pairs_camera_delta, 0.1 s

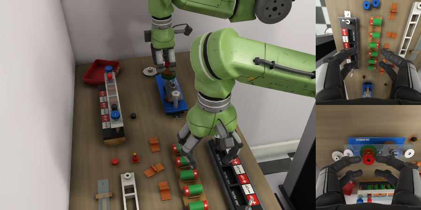R 16 -120 1011, 3 76 65, 19 64 -75, 29, tips 18 -22 130, 18 23 131, -18 22 130, -18 -22 130. L 108 108 681, 4 75 66, -98 14 -11, 56, tips 18 36 147, 18 -36 147, -18 -36 147, -18 36 147. Base. Camera 683, -3 -75 -66

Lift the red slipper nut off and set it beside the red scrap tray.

R: position x=+1 y=-6 z=+6 rotation rx=+1.2 ry=+22.4 rz=+19.3 grip=-1 thumb thumb_x=+0 thumb_y=+0 thumb_z=+0 index index_x=+0 index_y=+0 index_z=+0 middle middle_x=+0 middle_y=+0 middle_z=+0 ring ring_x=+0 ring_y=+0 ring_z=+0 | L: position x=+0 y=+0 z=+0 grip=+1 thumb thumb_x=+0 thumb_y=+1 thumb_z=+0 index index_x=+0 index_y=-1 index_z=+0 middle middle_x=+0 middle_y=-1 middle_z=+0 ring ring_x=+0 ring_y=+1 ring_z=+0 | base forward=+0 left=+0 turn_left=+0.0
